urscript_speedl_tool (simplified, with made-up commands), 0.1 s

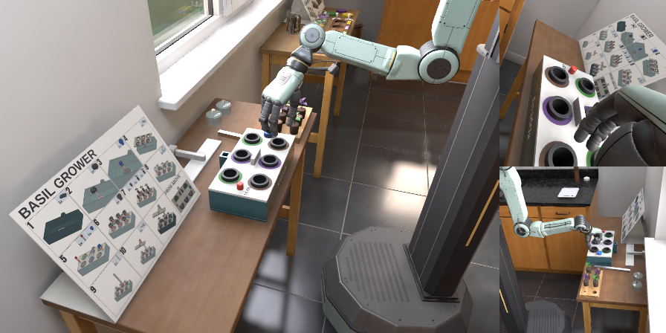R 89 594 991, -3 100 0, -73 -3 -68, 54, tips 20 19 149, 31 92 150, 8 93 150, -13 49 79. Base. Camera 730, 0 60 80, 100 1 0

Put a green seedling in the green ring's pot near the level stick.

speedl(in_tool([-0.089, -0.190, -0.033, 0.01, 0.01, 0.04]), a=5)
rq_move(151)
set_thumb([0.001, 0.014, 0.000])
set_index([0.000, -0.018, 0.000])
set_middle([0.000, -0.021, 0.000])
set_ring([0.000, 0.000, 0.000])
set_base([0.000, 0.000, 0.00])
